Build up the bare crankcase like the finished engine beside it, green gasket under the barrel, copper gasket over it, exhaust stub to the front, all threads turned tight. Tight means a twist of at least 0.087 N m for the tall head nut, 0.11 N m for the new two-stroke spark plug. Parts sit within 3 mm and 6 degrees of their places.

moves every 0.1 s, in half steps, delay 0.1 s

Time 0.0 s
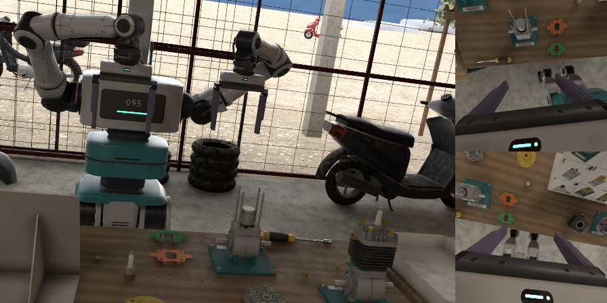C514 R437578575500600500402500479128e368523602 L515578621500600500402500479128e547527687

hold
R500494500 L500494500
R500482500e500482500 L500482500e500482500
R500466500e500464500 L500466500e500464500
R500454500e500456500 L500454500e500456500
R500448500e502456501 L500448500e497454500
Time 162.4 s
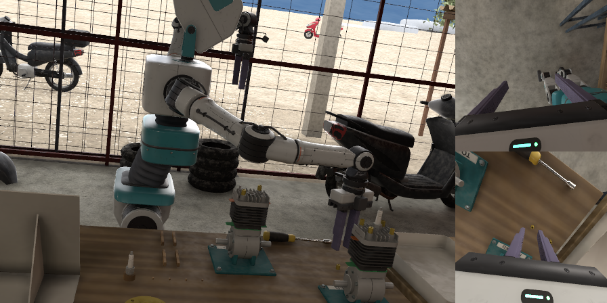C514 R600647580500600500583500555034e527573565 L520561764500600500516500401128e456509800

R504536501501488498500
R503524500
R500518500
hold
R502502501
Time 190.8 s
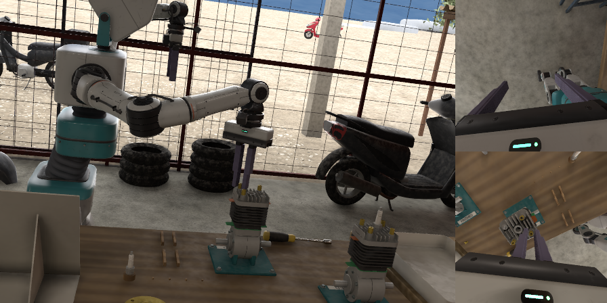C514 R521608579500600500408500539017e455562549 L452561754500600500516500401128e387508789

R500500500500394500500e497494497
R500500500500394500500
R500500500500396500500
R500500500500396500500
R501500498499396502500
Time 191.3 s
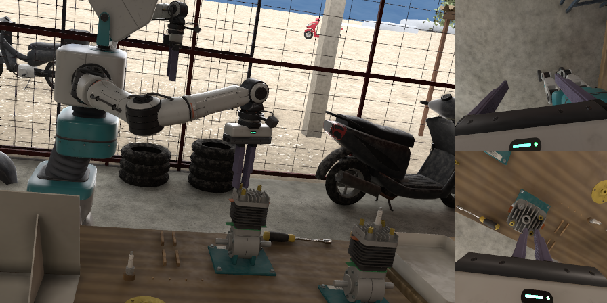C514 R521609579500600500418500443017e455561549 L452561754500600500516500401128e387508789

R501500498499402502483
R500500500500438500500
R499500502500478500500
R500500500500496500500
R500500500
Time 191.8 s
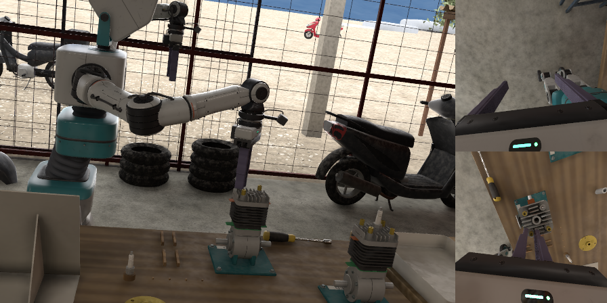C514 R521608579500600500472500404016e455561549 L452561754500600500516500401128e387508789

hold
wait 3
R500500500500544500500
R500500500500588500500
R500500500500604500500
R500500500500606500500
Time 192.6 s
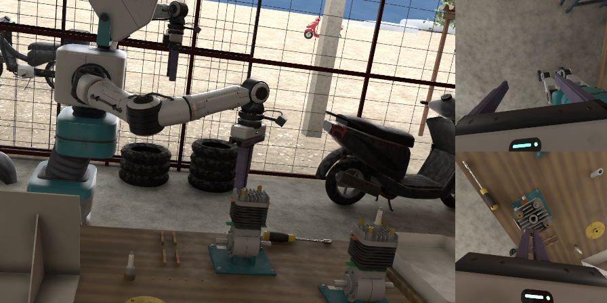C514 R521608579500600500442500418009e455561549 L452561754500600500516500401128e387508789

R500500500500604500500e497498497
R500500500500604500500
R500500500500606500500
R500500500500606500500
R500500500500604500500
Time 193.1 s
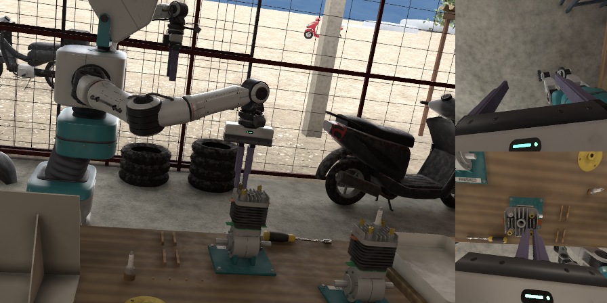C514 R521609579500600500400500505009e455562549 L452561754500600500516500401128e387509789

R500500500500604500500
R500500500500606500500
R500500500500606500500
R500500500500604500500
R500500500500604500500e498498499
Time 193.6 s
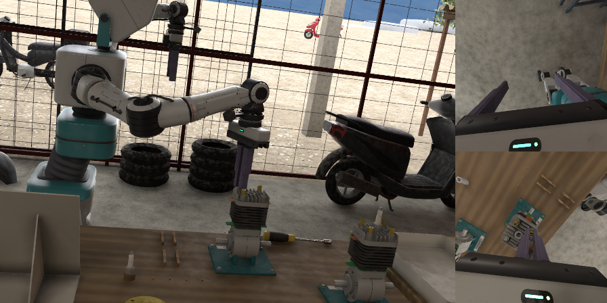C514 R521609579500600500451500587009e455562549 L452561754500600500516500401128e387509789

R500500500500606500500
R500500500500606500500
R500500500500604500500
R500500500500604500500
R500500500500606500500
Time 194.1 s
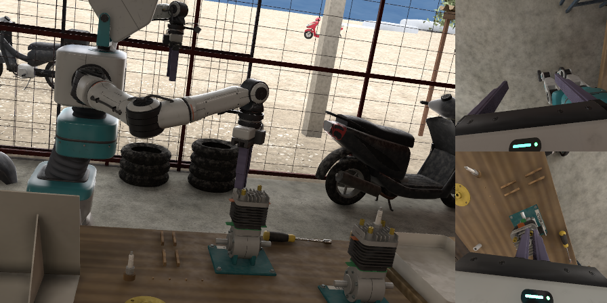C514 R521609579500600500547500588009e455563549 L452561754500600500516500401128e387509789

R500500500500606500500
R500500500500604500500
R500500500500604500500
R500500500500606500500e500498500
R500500500500606500500
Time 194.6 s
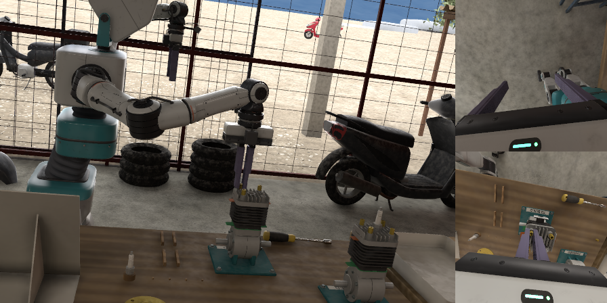C514 R521609579500600500600500508009e456564550 L452561754500600500516500401128e387509789

R500500500500604500500
R500500500500596500510
R500500500500560500508
R500500500500522500500
hold
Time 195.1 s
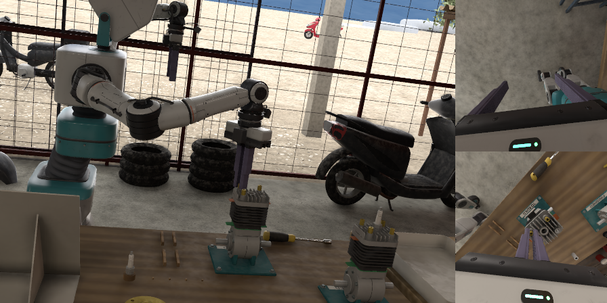C514 R521609579500600500571500429009e456564550 L452561754500600500516500401128e387508789

hold
hold
R500500500500492500500
R500500500500456500500
R500500500500418500500
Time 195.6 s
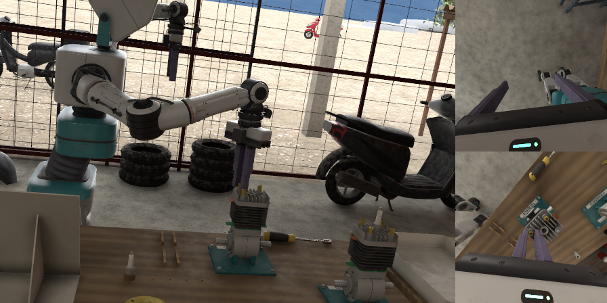C514 R521609579500600500571500430017e456564550 L452561754500600500516500401128e387508789

R500500500500402500500
R500500500500398500500
R500500500499398502500
R500500500499398502500
R500500500500398500500
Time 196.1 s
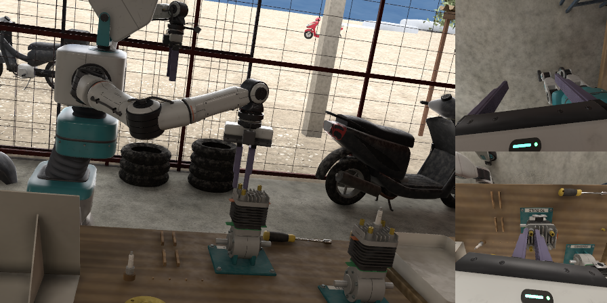C514 R521609579500600500599500511017e456564550 L452561754500600500516500401128e387508789

R500500500500398500500
R500500500500398500500
R500500500500398500500
R500500500500398500500
R500500500500398500500e495492496
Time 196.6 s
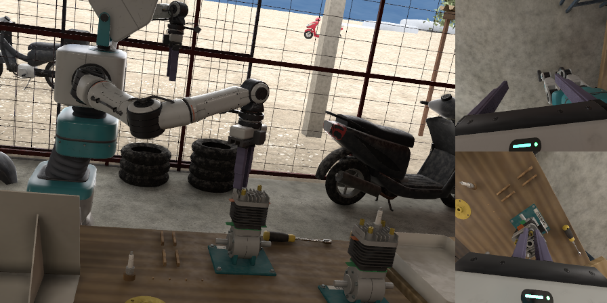C514 R521609579500600500546500589017e456563550 L452561754500600500516500401128e387508789

R500500500500398500500
R500500500500398500500
R500500500502398501500
R500500500502404501483
R502500501500440500500
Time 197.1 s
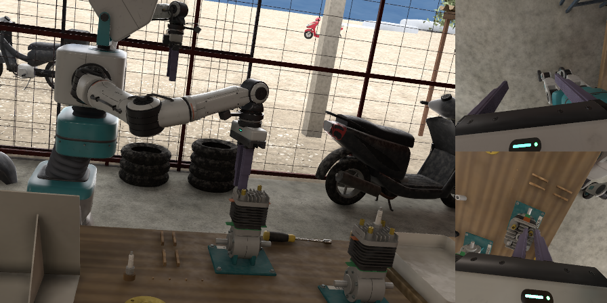C514 R521609579500600500452500588017e455562549 L452561754500600500516500401128e387508789

R500500500500478500500
R500500500
hold
hold
hold
hold
